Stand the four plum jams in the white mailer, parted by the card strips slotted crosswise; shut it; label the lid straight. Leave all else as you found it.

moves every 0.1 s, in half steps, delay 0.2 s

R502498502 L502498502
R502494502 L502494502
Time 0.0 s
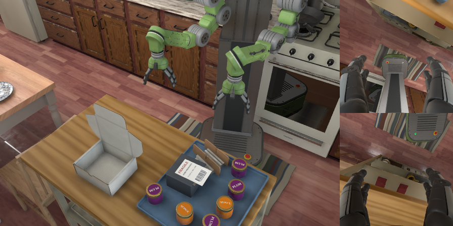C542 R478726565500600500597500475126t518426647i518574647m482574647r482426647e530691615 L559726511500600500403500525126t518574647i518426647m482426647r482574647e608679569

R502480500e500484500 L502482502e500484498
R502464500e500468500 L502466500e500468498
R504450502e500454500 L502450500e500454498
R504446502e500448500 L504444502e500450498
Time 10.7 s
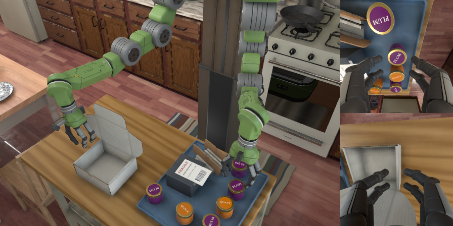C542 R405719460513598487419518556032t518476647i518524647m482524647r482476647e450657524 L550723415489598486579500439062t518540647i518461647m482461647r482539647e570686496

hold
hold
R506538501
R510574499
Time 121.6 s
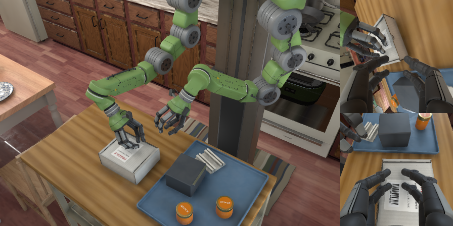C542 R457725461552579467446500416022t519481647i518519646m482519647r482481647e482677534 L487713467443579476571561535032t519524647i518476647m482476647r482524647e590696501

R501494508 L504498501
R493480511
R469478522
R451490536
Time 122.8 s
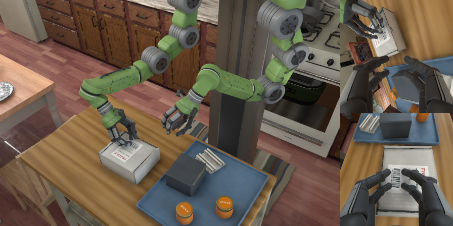C542 R449726467552579467446500416022t519481647i518519646m482519646r482481647e477675535 L493711464443579476571561535032t519524647i518476647m482476647r482524647e593695502

R439450533 L502498502
R439456533
R442460529
R450466526
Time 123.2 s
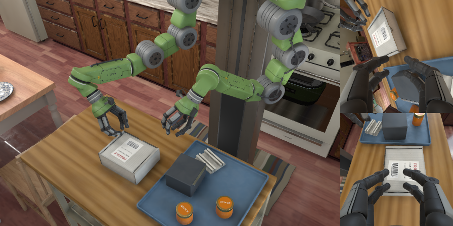C542 R439714472552579467446500416029t519477647i518523646m482523647r482477647e471667535 L492711464443579476571561535032t519524647i518476647m482476647r482524647e593695502

R467474518
R483486510
R496492503
hold
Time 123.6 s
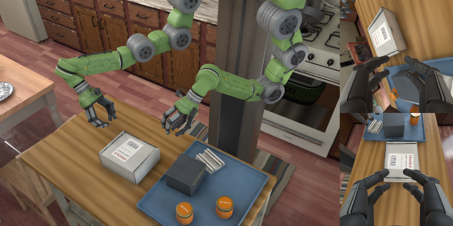C542 R428708477552579467446500416030t519477647i518523646m482523647r482477647e463660535 L492711464443579476571561535032t519524647i518476647m482476647r482524647e593695502

hold
hold
hold
hold
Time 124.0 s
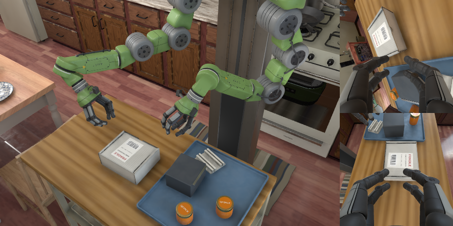C542 R427707477552579467446500416030t519477647i518523646m482523647r482477647e463659535 L492711464443579476571561535032t519524647i518476647m482476647r482524647e593695502

hold
R502498500 L504498501
hold
hold
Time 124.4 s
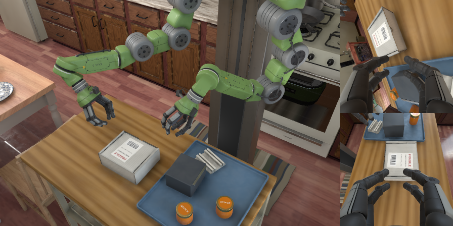C542 R427707477552579467446500416030t519477647i518523646m482523647r482477647e463659535 L492711464443579476571561535032t519524647i518476647m482476647r482524647e593695502

L504500501
hold
hold
hold
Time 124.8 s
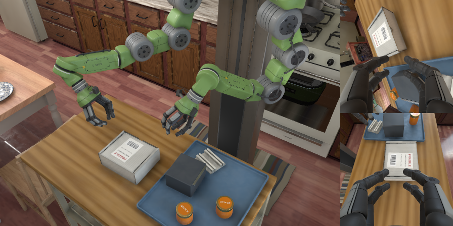C542 R427707477552579467446500416030t519477647i518523646m482523647r482477647e462659535 L492711464443579476571561535032t519524647i518476647m482476647r482524647e593695502

done
